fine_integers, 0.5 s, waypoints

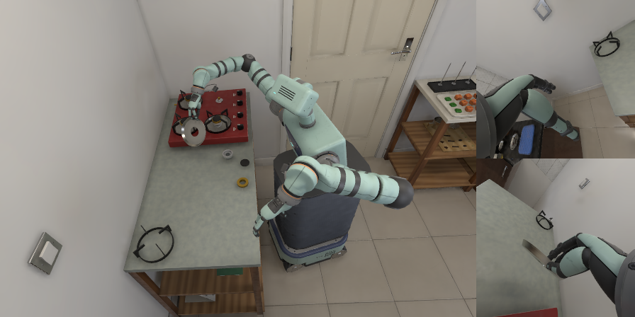R 529 -296 271, 9 10 -99, 68 72 13, 0, tips 13 35 103, 21 45 105, 3 45 105. L 399 427 385, 0 0 -100, -97 -25 0, 81, tips 13 10 103, 18 -89 104, 3 -90 105. Base. Camera 530 816 1118, -11 -67 -73, -96 26 -9
52913,-29588,27091,11470,28700,1879,0,1323,3523,10279,2123,4450,10509,280,4525,10491,39949,42668,38501,-24862,19161,9,8060,1272,1034,10331,1780,-8904,10426,346,-8953,10525,0,0,0

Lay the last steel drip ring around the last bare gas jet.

45830,-47958,27288,16821,25716,1645,1,1323,4923,9679,1723,3251,10009,380,3423,9890,39955,42652,38495,-24861,19157,21,8060,1271,1034,10331,1780,-8904,10426,346,-8953,10525,11,5,-5
